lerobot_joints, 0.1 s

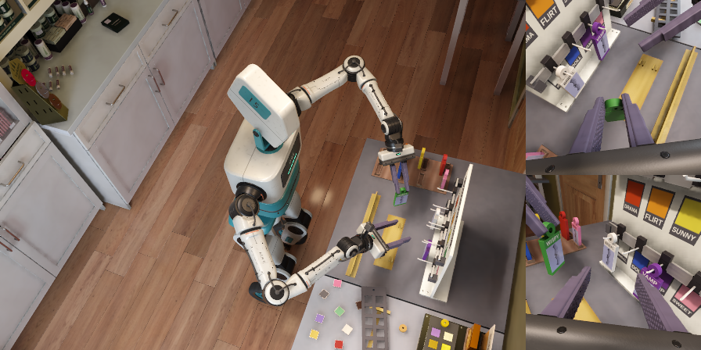R joints 60 50 -73 108 51 -25 22, 582 -57 184, 62 66 -42, 72 -69 -2, 71. L joints 102 51 -106 103 101 -43 -8, 551 114 206, 35 -53 -77, -83 -55 0, 27. Torso joints 383. Base. Camera 590 -928 1897, -29 47 -83, 93 35 -13
{"right_j1.pos": 59.6, "right_j2.pos": 49.8, "right_j3.pos": -73.2, "right_j4.pos": 108.2, "right_j5.pos": 51.0, "right_j6.pos": -25.5, "right_j7.pos": 22.0, "right_grip.pos": 55, "left_j1.pos": 101.8, "left_j2.pos": 50.9, "left_j3.pos": -105.8, "left_j4.pos": 103.3, "left_j5.pos": 101.0, "left_j6.pos": -42.5, "left_j7.pos": -8.2, "left_grip.pos": 21, "t1.pos": 383.0, "forward.pos": 0.0, "left.pos": 0.0, "turn_left.pos": 0.0}

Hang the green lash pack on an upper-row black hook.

{"right_j1.pos": 69.0, "right_j2.pos": 52.5, "right_j3.pos": -84.0, "right_j4.pos": 105.7, "right_j5.pos": 76.9, "right_j6.pos": -17.5, "right_j7.pos": -0.6, "right_grip.pos": 55, "left_j1.pos": 100.2, "left_j2.pos": 47.5, "left_j3.pos": -103.0, "left_j4.pos": 100.2, "left_j5.pos": 106.6, "left_j6.pos": -45.0, "left_j7.pos": -16.8, "left_grip.pos": 19, "t1.pos": 383.2, "forward.pos": 0.1, "left.pos": 0.0, "turn_left.pos": 0.0}
